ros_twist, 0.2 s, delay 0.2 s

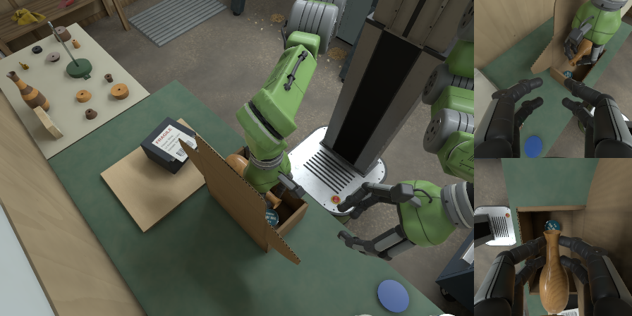R 625 92 1007, 0 6 -100, 100 1 0, 14, tips 18 -15 145, 18 15 145, -18 18 146, -18 -18 145. L 593 262 1111, 43 -51 -75, -77 -64 0, 32, tips 18 24 146, 18 -24 146, -18 -24 146, -18 24 146. Base. Camera 828 266 1610, -31 -41 -86, -75 66 -5

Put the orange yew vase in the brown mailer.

right_twist: {linear: {x: 0.005, y: -0.001, z: -0.177}, angular: {x: 0.00, y: 0.00, z: 0.00}}
right_gripper: {position: 0.000}
right_thumb: {thumb_x: 0.000, thumb_y: 0.000, thumb_z: 0.000}
right_index: {index_x: 0.000, index_y: 0.000, index_z: 0.000}
right_middle: {middle_x: 0.000, middle_y: 0.000, middle_z: 0.000}
right_ring: {ring_x: 0.000, ring_y: 0.000, ring_z: 0.000}
left_twist: {linear: {x: 0.000, y: 0.000, z: 0.000}, angular: {x: 0.00, y: 0.00, z: 0.00}}
left_gripper: {position: 0.032}
left_thumb: {thumb_x: 0.000, thumb_y: 0.000, thumb_z: 0.000}
left_index: {index_x: 0.000, index_y: 0.000, index_z: 0.000}
left_middle: {middle_x: 0.000, middle_y: 0.000, middle_z: 0.000}
left_ring: {ring_x: 0.000, ring_y: 0.000, ring_z: 0.000}
cmd_vel: {linear: {x: 0.000, y: 0.000}, angular: {z: 0.00}}
